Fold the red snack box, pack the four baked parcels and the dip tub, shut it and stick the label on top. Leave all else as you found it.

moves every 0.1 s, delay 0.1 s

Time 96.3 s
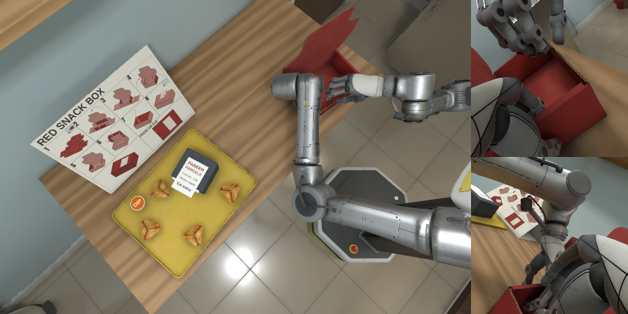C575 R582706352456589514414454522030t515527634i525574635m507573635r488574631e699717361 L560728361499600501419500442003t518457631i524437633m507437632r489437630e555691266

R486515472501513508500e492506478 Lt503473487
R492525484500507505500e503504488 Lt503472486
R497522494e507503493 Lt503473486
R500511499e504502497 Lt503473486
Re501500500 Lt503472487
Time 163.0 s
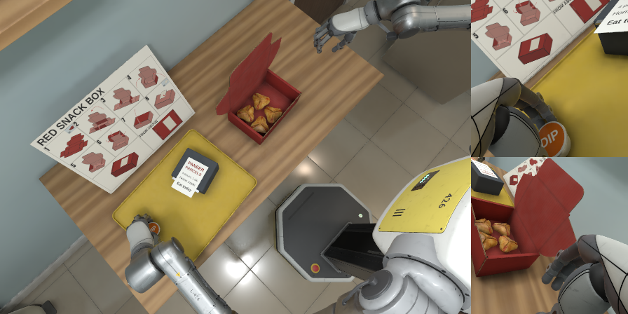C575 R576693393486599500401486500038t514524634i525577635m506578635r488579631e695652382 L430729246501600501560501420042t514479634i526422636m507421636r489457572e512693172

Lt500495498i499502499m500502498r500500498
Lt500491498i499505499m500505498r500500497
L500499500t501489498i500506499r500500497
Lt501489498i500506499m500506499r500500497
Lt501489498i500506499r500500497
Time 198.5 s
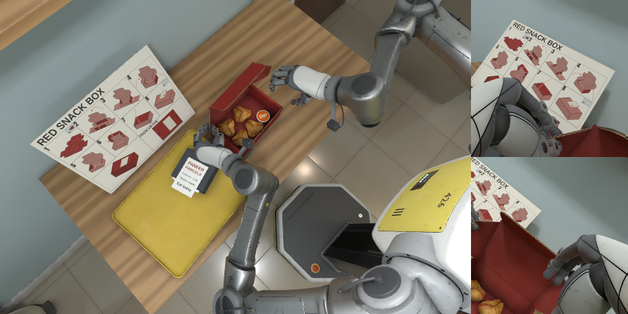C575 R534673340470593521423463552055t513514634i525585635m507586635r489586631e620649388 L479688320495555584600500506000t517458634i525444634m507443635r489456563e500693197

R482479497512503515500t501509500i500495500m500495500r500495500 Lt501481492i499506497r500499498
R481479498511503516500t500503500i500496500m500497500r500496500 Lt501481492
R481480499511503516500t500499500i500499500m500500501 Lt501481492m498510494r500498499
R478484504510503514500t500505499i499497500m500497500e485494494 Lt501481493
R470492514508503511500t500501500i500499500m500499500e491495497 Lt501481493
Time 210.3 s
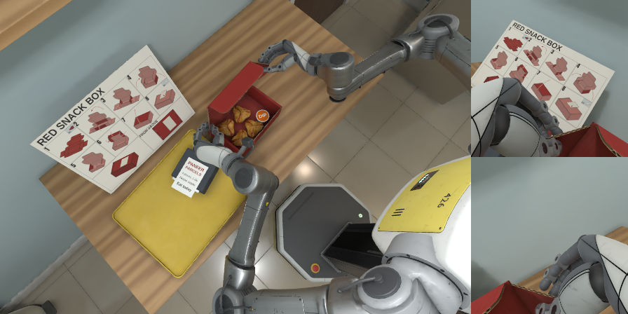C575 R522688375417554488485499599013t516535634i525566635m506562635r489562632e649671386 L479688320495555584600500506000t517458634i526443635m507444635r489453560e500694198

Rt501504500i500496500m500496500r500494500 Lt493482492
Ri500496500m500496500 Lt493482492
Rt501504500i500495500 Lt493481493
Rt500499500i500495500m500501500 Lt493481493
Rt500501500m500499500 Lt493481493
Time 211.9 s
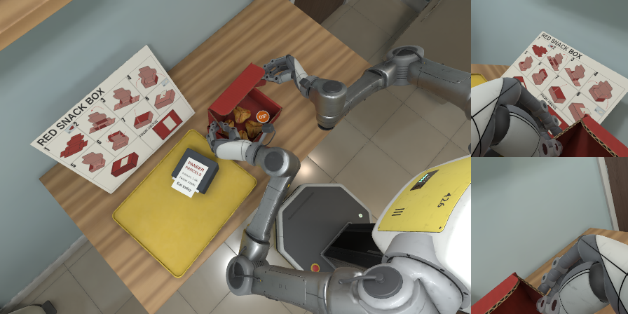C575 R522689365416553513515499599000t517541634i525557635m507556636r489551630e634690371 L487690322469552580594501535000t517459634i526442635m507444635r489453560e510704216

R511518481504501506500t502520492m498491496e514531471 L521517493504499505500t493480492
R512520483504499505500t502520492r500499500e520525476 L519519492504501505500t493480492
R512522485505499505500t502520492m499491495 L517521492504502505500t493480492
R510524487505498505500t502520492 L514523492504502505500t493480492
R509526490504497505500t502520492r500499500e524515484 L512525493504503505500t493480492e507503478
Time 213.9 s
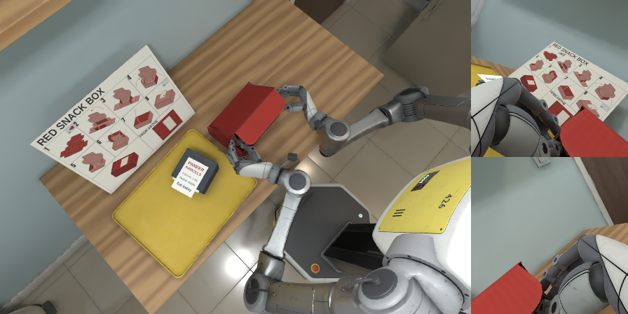C575 R533706354408534521518487598011t516536634i526565635m507561636r489553629e652711350 L499707314460533585591513538001t517459634i527440636m507444635r489453560e521711201

R516499487t500497500i499504500m500505500r500511501 Lt494481493
R526498485501500499500r500510502e519502496 Lt494481492
R531495491504497497500t499495500i499505499m499505499r500511501e525495507 Lt494481493
R530490502506494493500t499493500i500507500m499508500r500511501e530485520 Lt494481492
R528487512507491490500t498490500i500509500m500510500r500511500e532476530 Lt494481493
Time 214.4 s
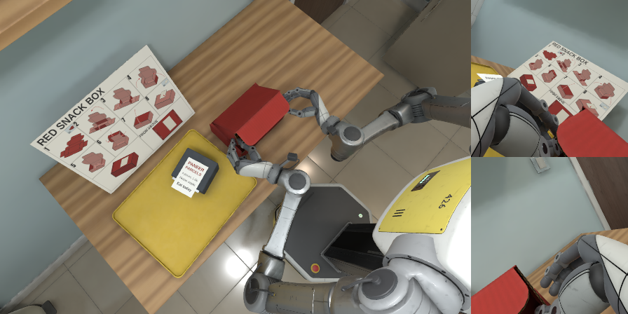C575 R543705349409536520514483597025t515530634i524572635m507570635r489570631e659711349 L499707314460533586592513538000t517459634i527441635m507444635r489453560e521711201

R523484515507489488500t499491500i500507500m500509500r500509500e528469535 Lt494481493
R515484511508488487500t499495500i500504500e520468535 Lt494481493
R507483506508488487500t500499500 Lt494481493
R501484501508488487500 Lt494481493
R496484497508488487500t500499500i500502500m500502500r500502500 Lt495481493
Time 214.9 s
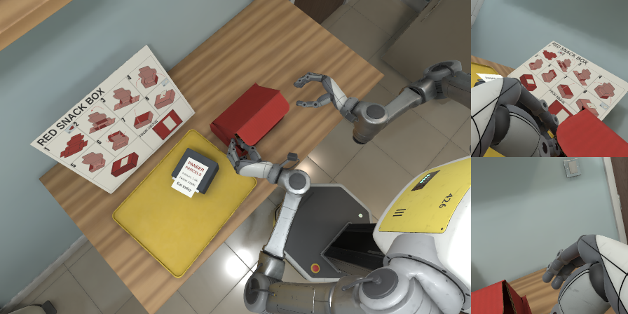C575 R552698354416554508490470595043t514521634i525580635m506580635r489580631e671697365 L499707314460533585592513538000t517459634i527441636m507444635r489453560e520711201

R493484494508488487500t499495500i500505500m500505500r500506500 Lt495481492i497509497
R491484493508488487500t499492500i500508500m500508500r500509500e481474525 Lt495481492
R489484492508488487500t498490500i500510500m500510500r500510500e477473524 Lt495481492
R489484492508489488500t499491500i500508500m500508500r500508500e476472522 Lt495482492
R489483491508488488500i500505500m500505500 Lt495481493
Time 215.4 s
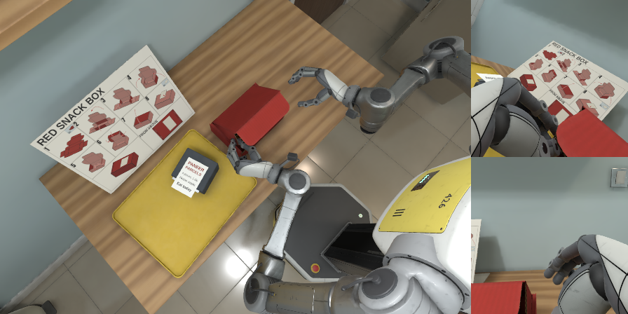C575 R548691351430571501463462585062t512512634i525590635m506590636r489591631e664684377 L499707314460533585592513538000t517459634i526441636m507444635r489453560e520711201

R489484491508488487500 Lt495481493
R488484491508488487500 Lt495481493
R487485490508489487500 Lt495481492
R485485488508489486500 Lt495481492
R479488483508491486500e453470509 Lt495481492
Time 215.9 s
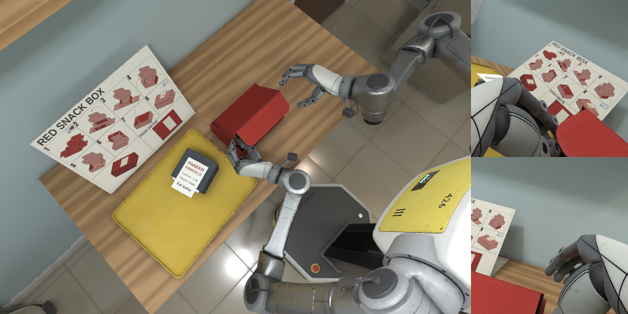C575 R542684347448585500438463569069t512508634i525593635m506593635r489594631e650670386 L499707314460533585592513538000t517459634i526441636m507444635r489453560e521711201

R471492478509493486500e439475501 Lt495481493
R464497472509496487500e427481490 Lt495482493i498510496
R458501467509498487500e421487479 Lt495482493
R457504467509500489500e426490473 Lt495481492i498509496
R462507471508501490500e438492471 Lt495481493
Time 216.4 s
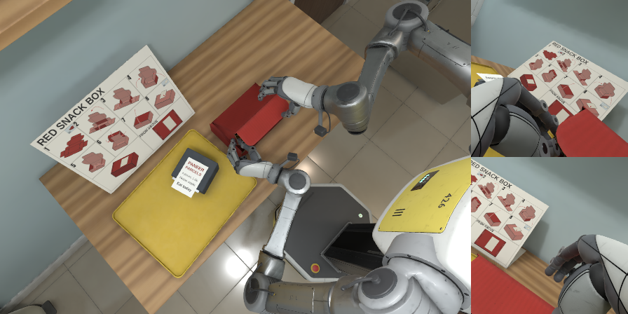C575 R525683334470595510424470558069t512508634i525594635m506594635r489594631e618659384 L499707314460533585592513538000t517459634i527441635m507444635r489453560e521711201

R471511480506501493500e459497477 Lt495481493m498508496
R483515493e483503488 Lt495481493
R494515501 Lt495481492i498508497
R500508503 Lt495481492m500507496
Lt495481492
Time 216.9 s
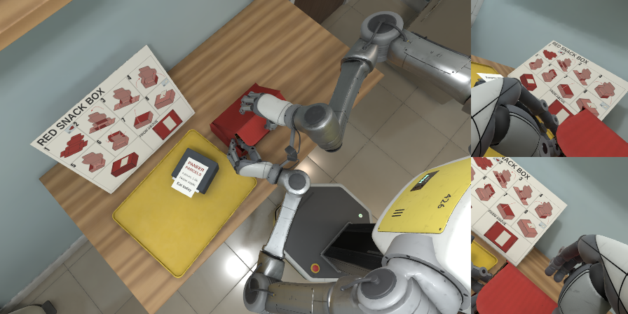C575 R514690329478596517422473557069t512508634i525594635m506594635r489594631e600658375 L499707314460534585592513538000t517459634i527441635m505445634r489453560e521711201

Lt495481493i497509497
Lt495481493
R503500500500502500500 Lt497489496i499505498m500504498
R507501500500506500500 Lt500499500i501500500m500501500
R508502500500508500500 Lt500501500m500499500
Li500499500
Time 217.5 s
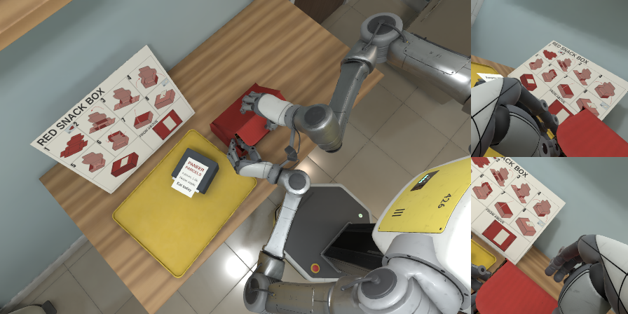C575 R515690329479596517424473559069t512508634i525594635m506594635r489594631e600659374 L499707314460534585592513538001t517460634i527440636m506445634r489453560e521711200

Lt500500499m500499500
Lt500500499i500499500m500498500
R502499500 Lt499504499i500495499m500495500
Lt499509500i500490499m500489500r500502505
L505498495t499504501i499496500m500494501
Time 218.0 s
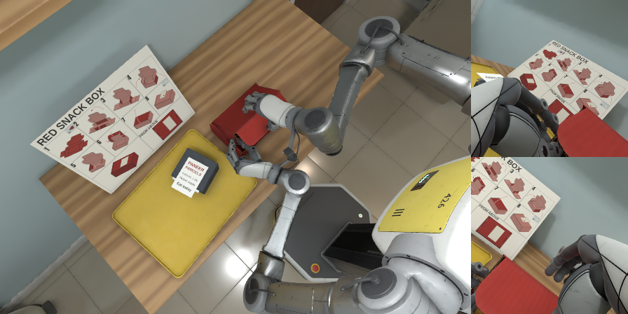C575 R516691329480596518427473563069t512508634i525594635m506594635r489594631e599660373 L499708314461534585592513537006t517462633i527438635m506442634r489453560e520711200

L515498486t499504501i499497501m500494501r500502507
L518497477499501500500t499503500i499498500m501495500r500501505e505499481
Rt500500499 L512494473496504500500t499507500i499494500m501492500r500501505e495490473
L500490473492508500500i499494500m500492500r500501503e482479467
L489488476489512500500t500503500e471468464
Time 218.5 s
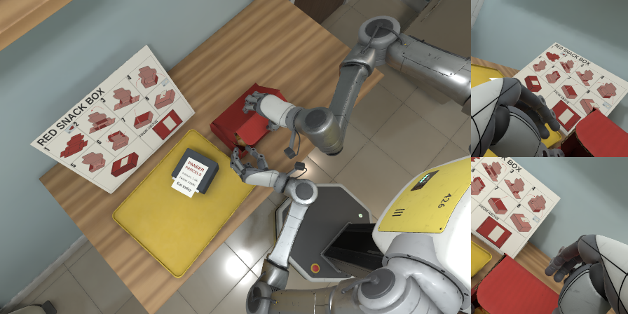C575 R516691329479596518427473563069t512508634i525594635m506594635r489594631e599660373 L505707306463536585593513535025t515471634i526430635m507430635r489456569e522710193

L482486480487514499500i500498500m500498500e464459465
L480486485487514499500e462453469
Rt500501501 L482488490487514500500
L484490496487514500500
L485491502487514500500t500503500i500497500m500497500
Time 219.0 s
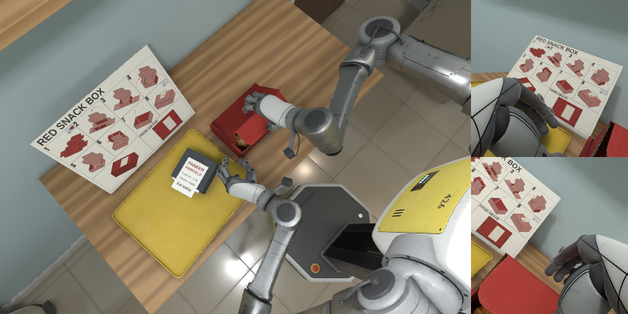C575 R516691329480596518427473563070t512508634i525594635m506594635r489594631e599660373 L497702297483555582598517509032t515474634i526425635m507425635r489457571e505689176

L485493506486515500500
L485495508486515500500
L486495510487514499500e473456506
L486495511487514499500e475457510
L486495511487514499500e478459512
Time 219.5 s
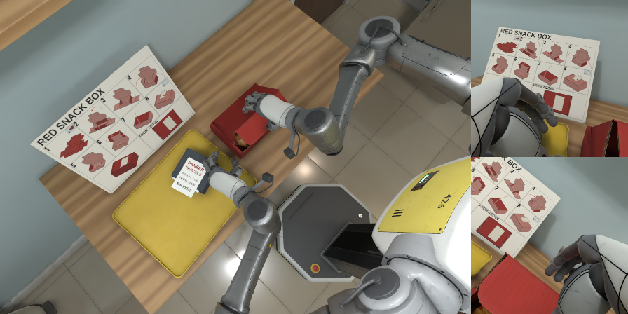C575 R516691329480596518427473563069t512508634i525594635m506594635r489594631e599660373 L489700300503573569597515479038t514476634i526422635m507422635r489457571e491667175

Rt500500499 L486495512487514500500e480461514
L486496513487515500500e482463517
L485497515487515499500
L484498517488515499500
L483500521489516498500t500502500i500498500m500498500
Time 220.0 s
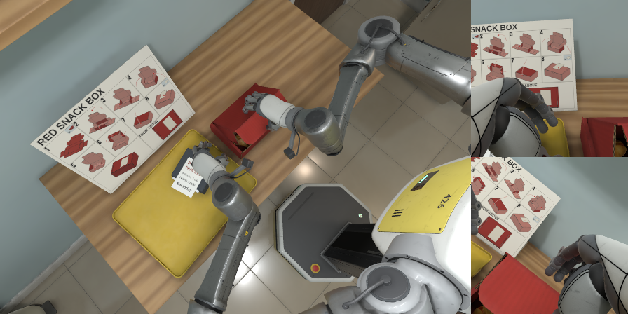C575 R516691329480596518427472563069t512509633i525594635m506594635r489594631e599660373 L482699305520586547588506453038t514476634i526422635m507422635r489457571e481648182

L482502526491517498500
Rt500499501 L481505532493517497500i500498500m500498500
L480508538495518496500t500501500
L478509541496518495500
L478510543496518495500
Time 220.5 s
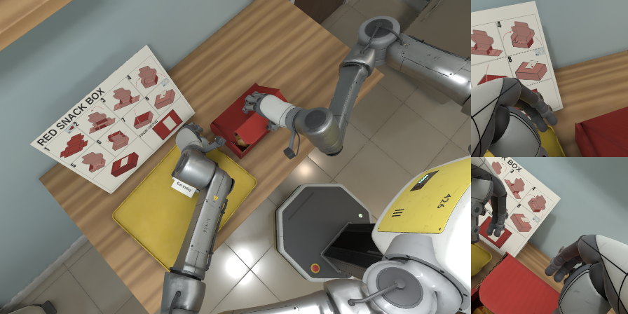C575 R516691329480596518427473563070t512508634i525594635m506594635r489594631e599660373 L473702319536590525569493428042t514478634i526420635m507420635r489457571e474637200

L480510542496517496500
L486510542497518497500
Rt500500499 L500512541497518497500
L519514539498519497500
L533516537499519498500
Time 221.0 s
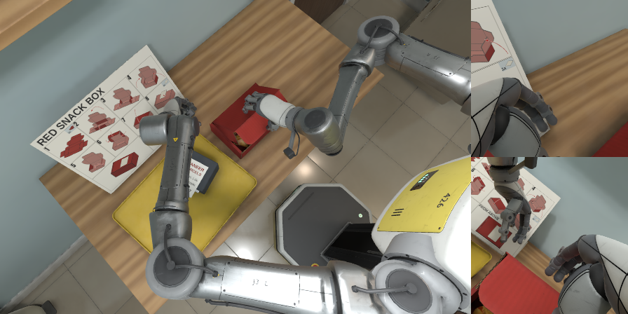C575 R516691329480596518427473563070t512508634i525594635m506594635r489594631e599660373 L465708340549587506541483411042t514478634i526420635m507420635r489457571e474637231

Rt500501500 L540516536499519499500
L542517536499519500500e524519556
L543517537499519499500e530516561
L536514530499515499500
L520506515499508500500
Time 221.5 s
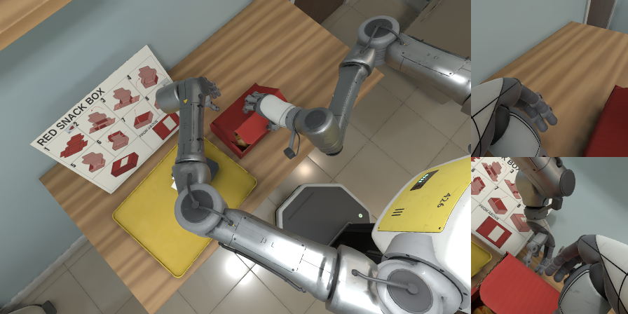C575 R516691329480596518427473563069t512508634i525594635m506594635r489594631e599660373 L484717359551585487508480402042t514478634i526420635m507420635r489457571e484647259

L506500503
Rt500500501
hold
hold
hold
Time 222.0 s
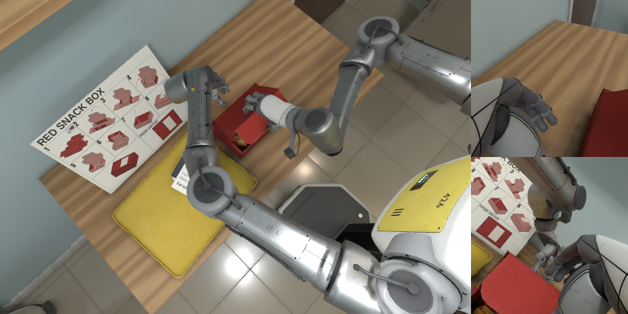C575 R516691329480596518427473563069t512508634i525594635m506594635r489594631e599660373 L489719362550585482501479402042t514478634i526420635m507420635r489457571e488649266

R501500501t500500499
R502500501
hold
Rt500499500
hold
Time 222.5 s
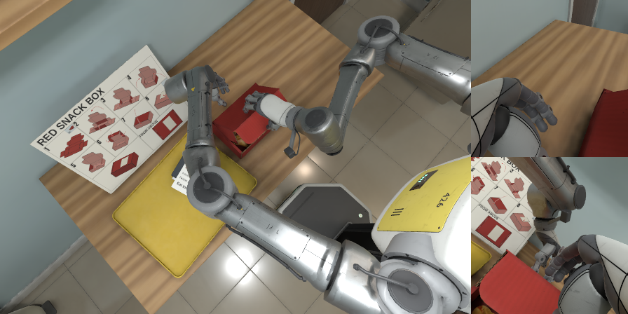C575 R516691329480596518427473563069t512508634i525594635m506594635r489594631e599661374 L489719363550585482501479402042t514478634i526420635m507420635r489457571e488649266

hold
L507500497
R500500500 L513502494
R496505503 L512502495
R492510506
R489513510t500501500
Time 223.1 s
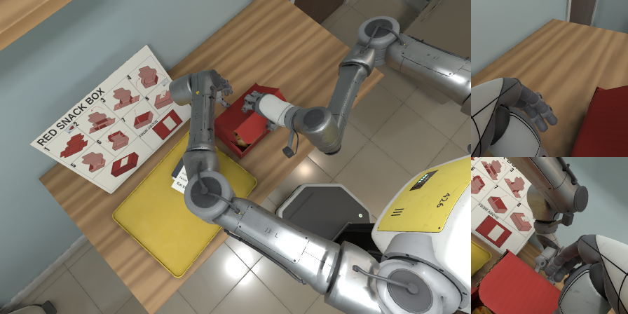C575 R515692330480596518427473563071t511506634i525594635m506594635r489594631e599661373 L492720361550585482501479402042t514478634i526420635m507420635r489457571e486649263

R489513511t500502500e503500502 L502500499
R491514510497500498500t501503500e503500502 Lt500501500
R493515507495500495500t501504500e502501501 Lt500502500
R497518503496500495500e503506499 Lt500502501
R502519499498500498500e504509498
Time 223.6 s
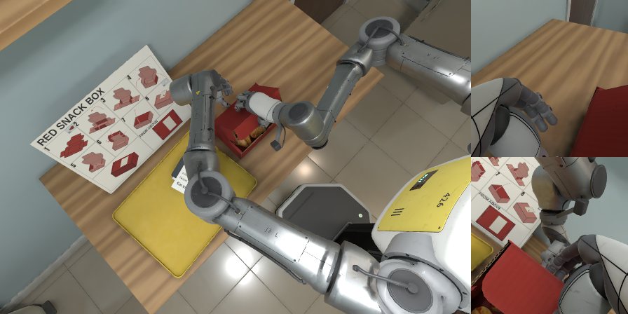C575 R510700335485598514426479564070t512507633i525594635m506594635r489594631e600662374 L492720361550585482501479402041t514477634i526420635m507420635r489457571e486649263

R506520496501500502500t500503501e506513497 Lt499503501
R507521494503500504500e506515496 L502499499
R507517494500500500500
R506511494494500494500t500503500m500499500 Lt499504500
R505508496490500488500t500508500i500495500m500497500r500496500
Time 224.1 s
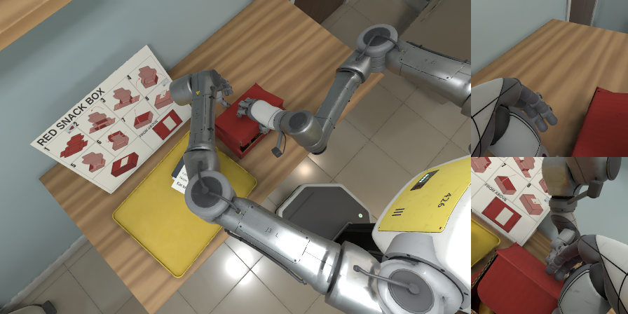C575 R512709333484598514426479564073t511507634i525595635m506596635r489594631e602667372 L492720361550585482501479402041t514477634i526420635m507420635r489457571e487649263

R504508497488500485500t500508500 Lt499505500
R503510498487500484500t500509500
R502513498487500485500t500510500i500494500e496497499
R502511498491500490500t500510499e497498500
Rt499495500i500503501m500499501r500504500
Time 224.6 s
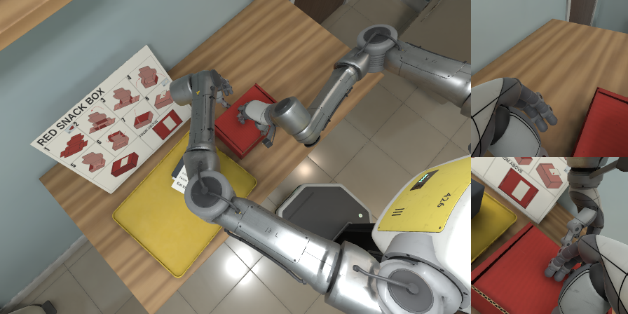C575 R514713331507600494425509565061t513515634i525590635m506594634r489590631e601666372 L492720361550585482501479402044t514479634i526420635m507420635r489457571e487649263

Ri500504501
Rm500499501
R502504499i501504500 L500497499
R504487500498498498500i501505500m500498501 L487487493501500501500
R507468503498495498500i501501500r500499500 L472474486502501502500t500500499i500502500m500501500
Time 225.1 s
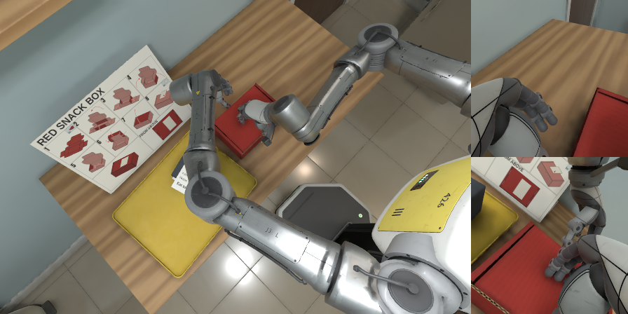C575 R514712331508599493425510565069t512508634i525592636m506595635r489594631e601665372 L492720361550585482501479402044t514480634i526420635m507420635r489457571e486649263

R509465510499489500500t501504500i500494500m500496500r500495500 L467466473505501505500t500496500i500501500
R512479517499484501500t501507500i500489500m500493500r500492500 L473466463508501508500t501489498i500504499m500504499r500500499e476478453
R513491521498481501500t502510500i500489500m500491500r500490500 L478468457510501510500t500498500i500501500m500502500r500500501
R513496523498480501500t502510500i500489500m500490500r500489500 L479469456511501509500t500499500i500501500r500500501
R512499524498480502500t501509500i500495500m500494500r500495500e533489519 L479474454511502508500t500493499i499505499m500504499r500500499
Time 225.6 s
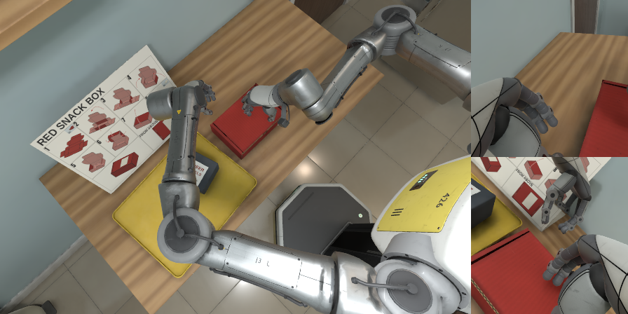C575 R519702338509599493411511544051t513517634i525583636m506585636r489584631e609658381 L476704345538592493501492400036t514475633i526423635m507423635r489457571e476639243

R512500524498481502500t500503500i500496500m500494500r500496500 L480479452512504507500t500499500i500502500m500501500r500499500
R512500524498481502500t500503500 L482485448514506505500t499500500r500500501
R512499523498481502500t500504499i499496499m500497499 L485490445515507504500t500495500i500502500m500503500r500500499
R512499523498481502500t500502500i499500500 L486494444516508503500t500502500i500499500m500499500r500501500
R512499523498481502500i500501500 L486495444516509502500t500494499i500503499m500503499r500500499e509510448
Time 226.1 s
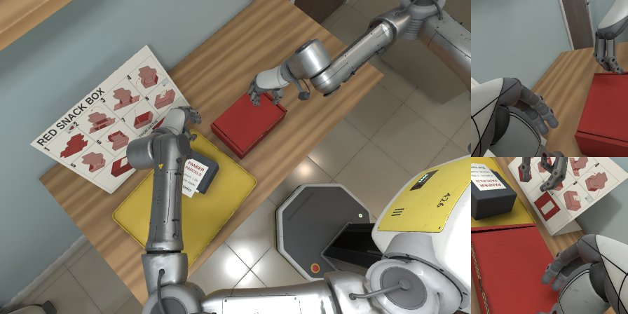C575 R525702350508599493401509510036t514525634i525576635m506577635r489578631e625652389 L466696320527595513492516402028t515470633i525426635m507426635r489456571e473636209

R512500523498481502500 L485497444516509502500t499503501i500499501m500499501r500500501e512512452
R512499524498480502500 L485497444517509502500m500500501e514514456
R513499524498480502500 L486497444517509502500
R512499523498481502500 L486497444517509502500
R512500523498481501500 L486498444516509502500
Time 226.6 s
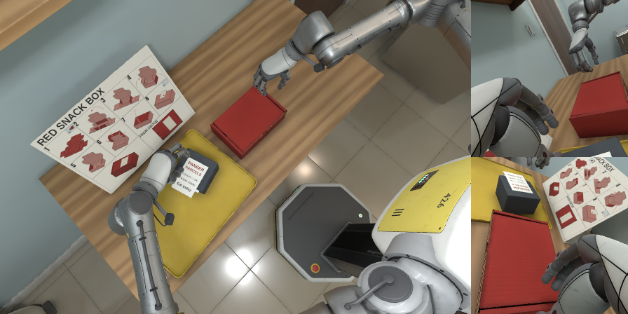C575 R530702362507599493403506475037t514524634i525578636m506577635r489578631e636645393 L458693292526589537476543413032t515473634i525425636m507425635r489457571e480640182

R512500524498481501500 L485501445516509502500e517533478
R513500524498480501500 L488515454514508501500e517550490
R513500524499480501500 L492533464511506500500e516556501
R512499523499480502500 L497547481507504500500e510546512
R512500522498481502500 L500552494
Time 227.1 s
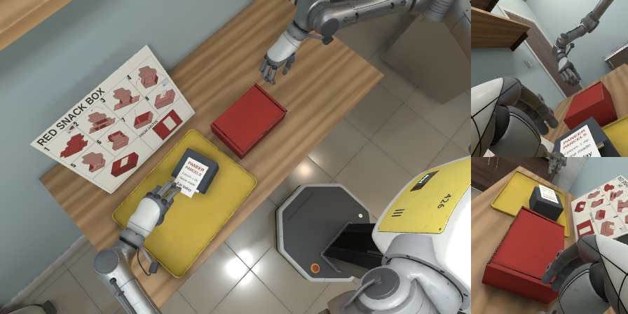C575 R536702374507600493418502443037t514524634i525578636m506577635r489578631e639641394 L452701270528579554464561430032t515473634i525425636m507425635r489457571e489657171

R509500515499488501500 L503536501
L503515501
R502499499500499499500
hold
hold
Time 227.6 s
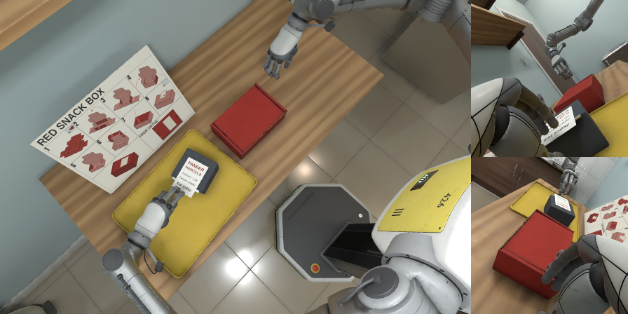C575 R538702379507599492427499432037t514524634i525578636m506577635r489578631e638642394 L452713269529578555463562431032t515473634i525425636m507425635r489457571e491667175

L506501509
L511503518
R502499501 L513502520
L511500517
L510500514
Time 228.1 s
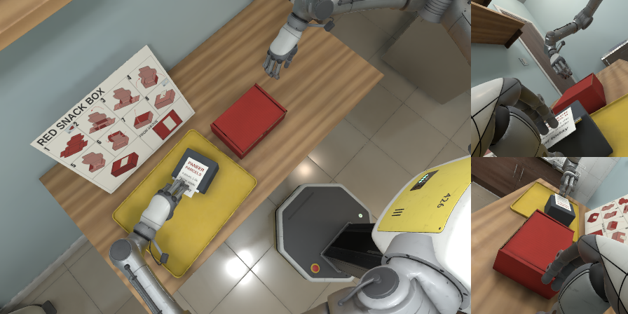C575 R538702379507599492427500432037t514524634i525578636m506577635r489578631e638642394 L455714276529579554463562431032t515473634i525425636m507425635r489457571e491669177

L509500512t500498500i500503500m500502500
L505499507t500496499i500503499
L502498502t501492498i500505499m500504499r500500498
L500497498t500497500i500503500m500503500r500500501
L500497497t500501500i500500501m500501500r500500501
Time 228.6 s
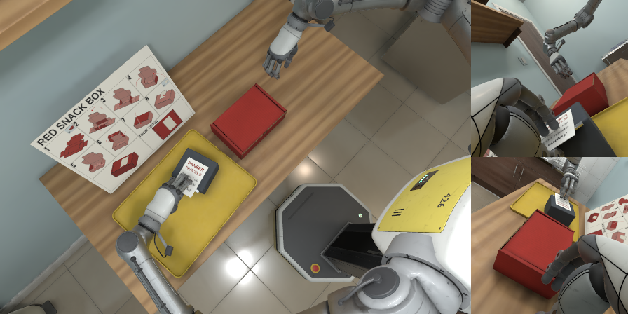C575 R538702379507599492427500432037t514524634i525578636m506577635r489578631e638642394 L457715280529579555463562431023t516468633i525429635m507428635r489457570e491670178

L499497498t500497500i500502500m500502500r500500499
L500497498t500500501i500503500m500503500r500500499
L500497498t500498501i500506500m500505500r500500501
L500497498t500497501i500505500m500505500r500500501
L500497498t501495500i500506500m500505500e497496502
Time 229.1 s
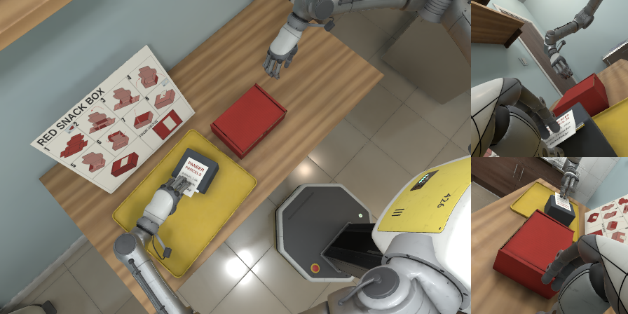C575 R538702379507599492427500432037t514524634i525578636m506577635r489578631e638642394 L457714279529579555463562431018t516467635i525434636m507433635r489457571e491670178

L500497498t501494500i500506500m500505500
L499497498t501494500i500506500m500505500
L499497498t501495500i500507500m500505500
Lt501495500i500502499m500505500
L501498499t501494500m500501500
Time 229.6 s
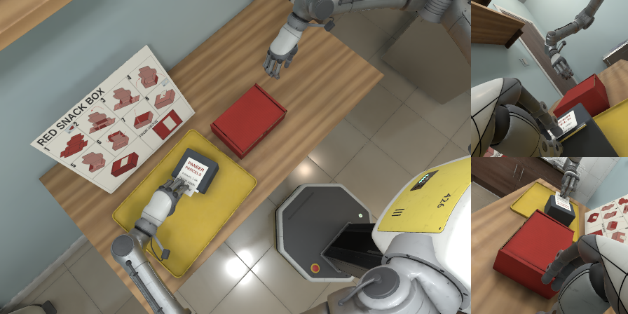C575 R538702379507599492427500432037t514524634i525578636m506577635r489578631e638642394 L456713278529578555463562431004t517460635i526440637m507440636r489457571e490668177

Lt501494498i499506498m500502498r500500499
Lt501491496i498509498m499505497r500500497
Lt501489495i498511497m499507496r500500497
Lt501489496i498509497r500500497
L501499499t501490497m500505498r500500497
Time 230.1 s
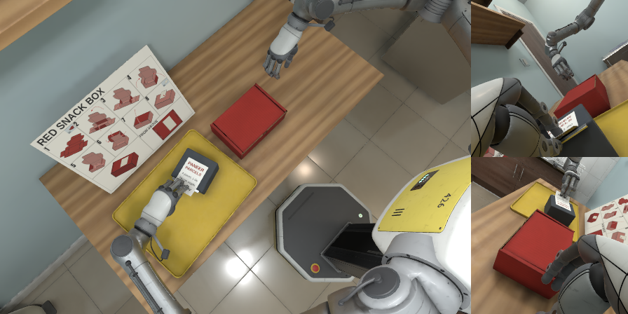C575 R539702379507599492427500432037t514524634i525578636m506577635r489578631e638642394 L456712278529578555463562431000t517457634i526442636m506441635r489457569e490668177

L501491500t500490497r500500497
L502482501t500491497r500500497
L502476501t500491497r500499497
L502474501t500491497r500499497
L504470503t500492497r500499497
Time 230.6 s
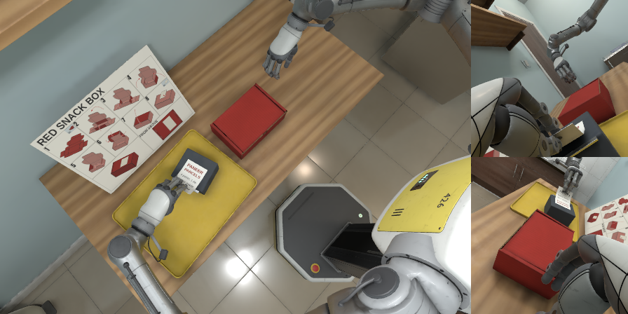C575 R538702379507599492427500432037t514524634i525578636m506577635r489578631e638642394 L456705278529579555463562431000t518456634i526444636m507442635r489456564e490665175

L504466504t500492497r500499498e495483497
L507466507501498500500t499492497r500499498e495481495
L511468511501495500500t499491497r500499499e499484491
L521475519503490500500t499491497r500499499e504490486
L529482527504485501500t499491497e507491483
